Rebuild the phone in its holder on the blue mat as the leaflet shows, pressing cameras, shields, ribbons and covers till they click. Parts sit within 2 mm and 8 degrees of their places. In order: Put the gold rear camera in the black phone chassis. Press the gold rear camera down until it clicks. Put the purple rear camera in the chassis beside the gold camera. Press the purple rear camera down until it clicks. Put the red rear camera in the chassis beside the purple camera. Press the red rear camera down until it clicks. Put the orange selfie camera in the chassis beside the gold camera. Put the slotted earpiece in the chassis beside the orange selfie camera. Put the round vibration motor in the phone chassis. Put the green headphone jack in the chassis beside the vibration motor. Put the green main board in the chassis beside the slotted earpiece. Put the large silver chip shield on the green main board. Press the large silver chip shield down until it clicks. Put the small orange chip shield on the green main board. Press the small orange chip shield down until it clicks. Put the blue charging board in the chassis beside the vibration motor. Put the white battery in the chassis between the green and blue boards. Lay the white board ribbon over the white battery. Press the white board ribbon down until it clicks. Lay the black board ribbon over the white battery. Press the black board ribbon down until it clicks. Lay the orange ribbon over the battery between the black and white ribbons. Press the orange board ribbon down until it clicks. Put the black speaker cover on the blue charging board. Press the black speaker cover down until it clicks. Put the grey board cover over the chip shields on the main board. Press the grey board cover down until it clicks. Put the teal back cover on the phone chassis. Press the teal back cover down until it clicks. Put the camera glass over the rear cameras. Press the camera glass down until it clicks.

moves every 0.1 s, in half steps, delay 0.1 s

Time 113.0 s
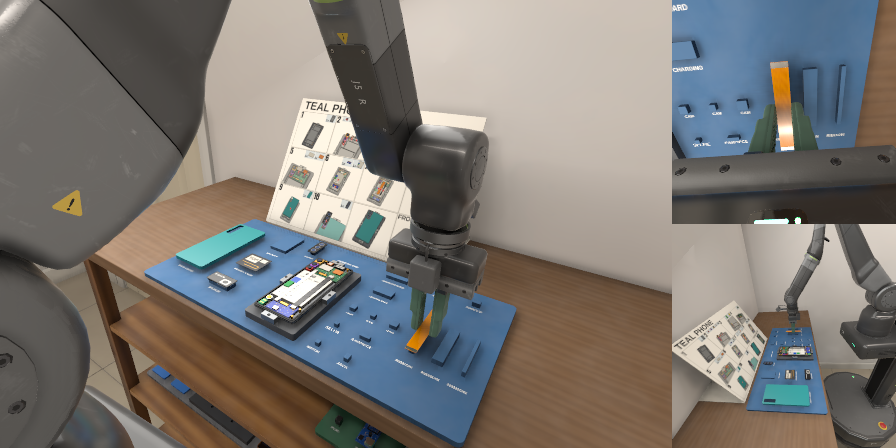C525 R528587354500600500583499444015e493445335

R407490548501500501500
R408494546
R408496546
R409498548
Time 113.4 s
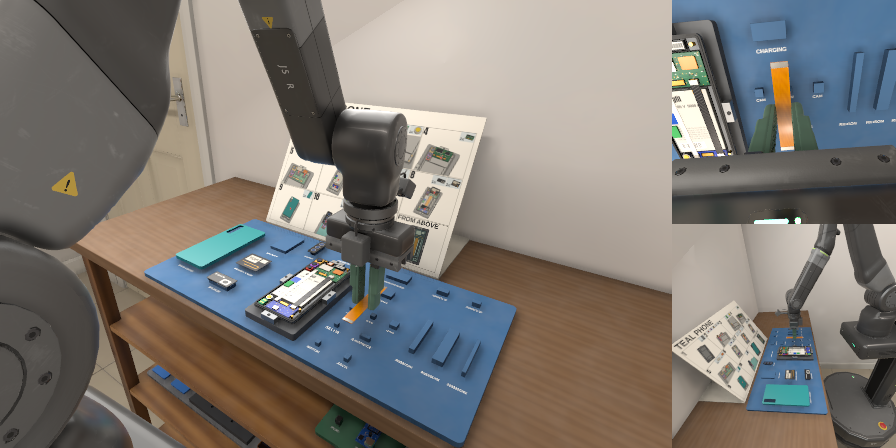C525 R508585365501600500583499444015e479442340

R412502545
R431502535
R452502522
R476500510
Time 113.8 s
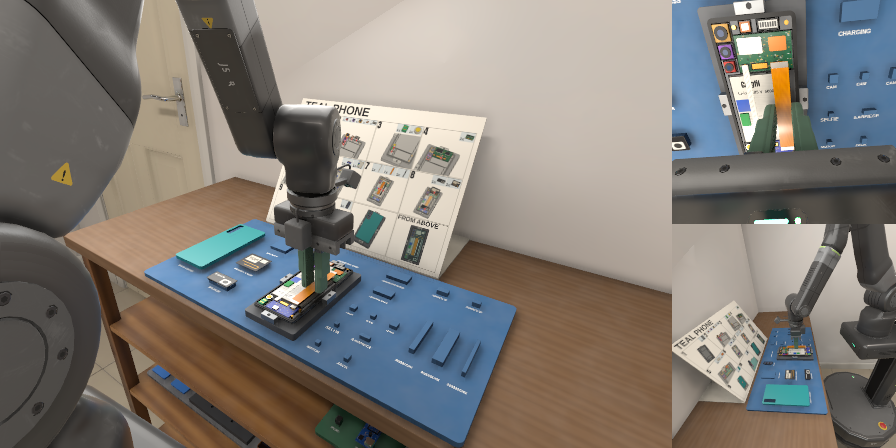C525 R490585375501600500583499444015e466442345

hold
hold
hold
hold
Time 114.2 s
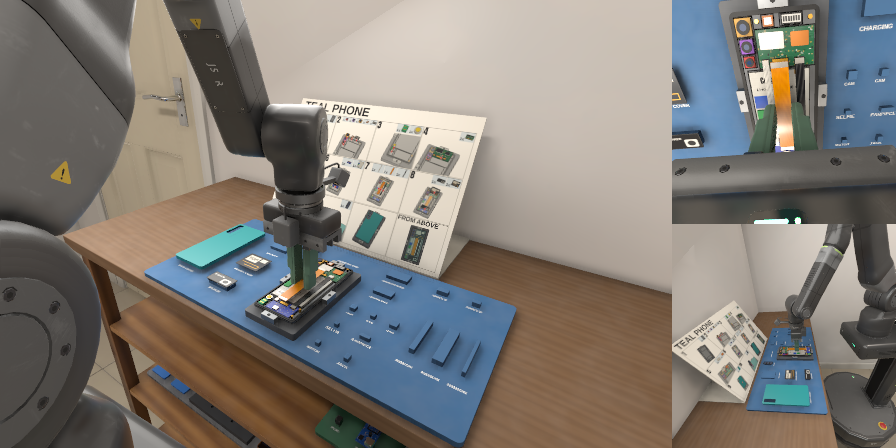C525 R487586376500600500583500444015e464443345

hold
R501500499
hold
hold
R500498497
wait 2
R500502497
